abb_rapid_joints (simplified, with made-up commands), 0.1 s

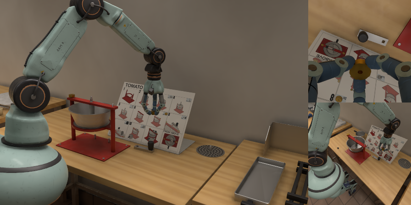R joints 27 23 99 5 50 -114, 435 -228 201, 1 -1 -100, 11 99 0, 20, tips 0 -16 145, 14 9 146, -19 11 146. Torso joints 259. Base. Camera -696 -895 616, 83 49 -27, 51 -86 3
MoveAbsJ [27.2,23.2,98.9,5.1,49.7,-114.2], v10, fine, tool0;
g_MoveTo 20.5;
Set_thumb [0.0,-15.6,145.5];
Set_index [14.2,9.0,145.6];
Set_middle [-19.4,10.8,146.4];
Set_torso [259.4];
Set_base [0.0,0.0,0.0];

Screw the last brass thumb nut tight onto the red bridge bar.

MoveAbsJ [24.1,16.5,105.9,4.3,49.6,-119.0], v300, fine, tool0;
g_MoveTo 19.8;
Set_thumb [-1.0,11.4,128.4];
Set_index [-20.3,-7.5,117.7];
Set_middle [17.4,-11.3,115.5];
Set_base [0.0,0.1,0.0];
